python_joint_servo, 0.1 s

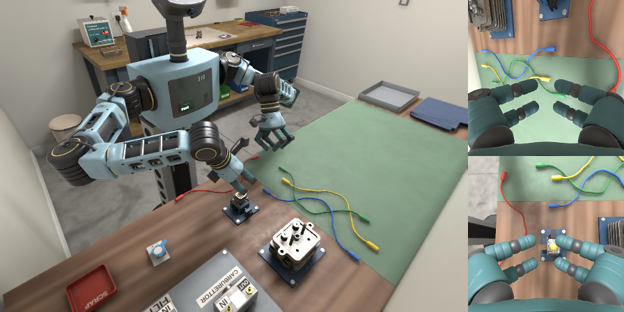R joints 82 55 -72 105 -74 78 -126, 477 -131 964, 3 50 -87, 100 -9 -1, 23, tips 19 -19 110, 19 19 109, -19 19 109, -19 -19 109. L joints 65 29 -54 119 -122 102 -114, 473 49 968, 41 -20 -89, -90 6 -43, 19, tips 19 18 109, 19 -18 109, -19 -18 109, -19 18 109. Torso joints 621. Base. Camera 804 -509 1460, -53 57 -63, 72 69 2
right.servo_j([1.427, 0.962, -1.253, 1.829, -1.287, 1.361, -2.199])
right.gripper.move(0.023)
right.move_thumb(0.019, -0.019, 0.110)
right.move_index(0.019, 0.019, 0.109)
right.move_middle(-0.019, 0.019, 0.109)
right.move_ring(-0.019, -0.019, 0.109)
left.servo_j([1.133, 0.511, -0.944, 2.070, -2.133, 1.780, -1.993])
left.gripper.move(0.019)
left.move_thumb(0.019, 0.018, 0.109)
left.move_index(0.019, -0.018, 0.109)
left.move_middle(-0.019, -0.018, 0.109)
left.move_ring(-0.019, 0.018, 0.109)
torso.move(0.621)
base.move(0.000, 0.000, 0.000)

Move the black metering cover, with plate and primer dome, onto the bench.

right.servo_j([1.376, 0.900, -1.291, 1.782, -1.356, 1.286, -2.210])
right.move_thumb(0.019, -0.020, 0.110)
right.move_index(0.019, 0.020, 0.108)
right.move_middle(-0.019, 0.020, 0.108)
right.move_ring(-0.019, -0.020, 0.108)
left.servo_j([1.131, 0.512, -0.945, 2.072, -2.135, 1.780, -1.993])
left.move_thumb(0.019, 0.017, 0.109)
